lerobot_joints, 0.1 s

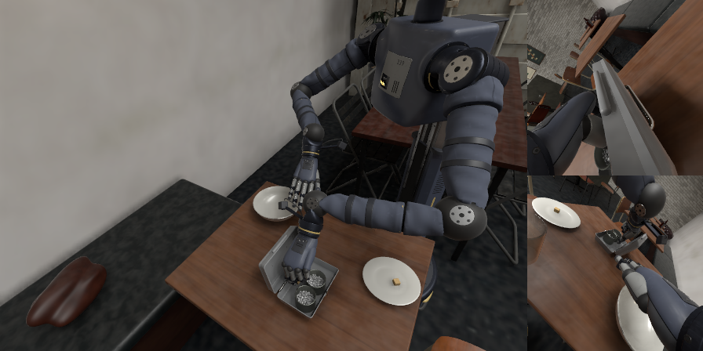R joints 52 25 -91 107 -149 49 -146, 406 70 823, 4 6 -100, 50 86 7, 30, tips 56 104 74, 27 144 97, 5 153 102, -17 145 98, -39 121 88. L joints 28 43 -51 93 7 -83 82, 534 352 781, -3 15 -99, -75 -66 -8, 4, tips 15 -33 124, 16 -59 125, 7 -44 65, -10 -41 58, -21 -40 52. Torso joints 737. Camera 639 769 1467, -9 -80 -60, -98 17 -9
{"right_j1.pos": 52.3, "right_j2.pos": 24.6, "right_j3.pos": -90.6, "right_j4.pos": 107.5, "right_j5.pos": -149.5, "right_j6.pos": 49.0, "right_j7.pos": -146.2, "right_grip.pos": 31, "right_thumb_x.pos": 55.8, "right_thumb_y.pos": 104.0, "right_thumb_z.pos": 74.3, "right_index_x.pos": 26.8, "right_index_y.pos": 143.8, "right_index_z.pos": 96.8, "right_middle_x.pos": 4.5, "right_middle_y.pos": 153.4, "right_middle_z.pos": 101.9, "right_ring_x.pos": -17.4, "right_ring_y.pos": 144.7, "right_ring_z.pos": 97.6, "right_little_x.pos": -39.1, "right_little_y.pos": 121.0, "right_little_z.pos": 87.8, "left_j1.pos": 28.3, "left_j2.pos": 43.0, "left_j3.pos": -50.8, "left_j4.pos": 93.2, "left_j5.pos": 6.5, "left_j6.pos": -83.1, "left_j7.pos": 82.0, "left_grip.pos": 4, "left_thumb_x.pos": 14.9, "left_thumb_y.pos": -33.0, "left_thumb_z.pos": 123.9, "left_index_x.pos": 15.7, "left_index_y.pos": -59.0, "left_index_z.pos": 124.9, "left_middle_x.pos": 6.7, "left_middle_y.pos": -44.2, "left_middle_z.pos": 64.5, "left_ring_x.pos": -9.5, "left_ring_y.pos": -40.7, "left_ring_z.pos": 57.7, "left_little_x.pos": -21.2, "left_little_y.pos": -40.0, "left_little_z.pos": 52.5, "t1.pos": 736.8}

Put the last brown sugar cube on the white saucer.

{"right_j1.pos": 52.3, "right_j2.pos": 24.6, "right_j3.pos": -90.5, "right_j4.pos": 107.5, "right_j5.pos": -149.5, "right_j6.pos": 49.1, "right_j7.pos": -146.2, "right_grip.pos": 31, "right_thumb_x.pos": 55.8, "right_thumb_y.pos": 104.1, "right_thumb_z.pos": 74.2, "right_index_x.pos": 26.9, "right_index_y.pos": 143.7, "right_index_z.pos": 96.9, "right_middle_x.pos": 4.4, "right_middle_y.pos": 153.4, "right_middle_z.pos": 101.9, "right_ring_x.pos": -17.4, "right_ring_y.pos": 144.4, "right_ring_z.pos": 97.8, "right_little_x.pos": -39.3, "right_little_y.pos": 122.3, "right_little_z.pos": 85.4, "left_j1.pos": 28.6, "left_j2.pos": 45.5, "left_j3.pos": -49.0, "left_j4.pos": 99.0, "left_j5.pos": 8.6, "left_j6.pos": -87.5, "left_j7.pos": 80.6, "left_grip.pos": 0, "left_thumb_x.pos": 16.1, "left_thumb_y.pos": -44.5, "left_thumb_z.pos": 120.6, "left_index_x.pos": 17.2, "left_index_y.pos": -47.5, "left_index_z.pos": 121.1, "left_middle_x.pos": 6.7, "left_middle_y.pos": -45.2, "left_middle_z.pos": 62.4, "left_ring_x.pos": -9.6, "left_ring_y.pos": -41.1, "left_ring_z.pos": 57.5, "left_little_x.pos": -21.1, "left_little_y.pos": -40.8, "left_little_z.pos": 51.0, "t1.pos": 736.8}
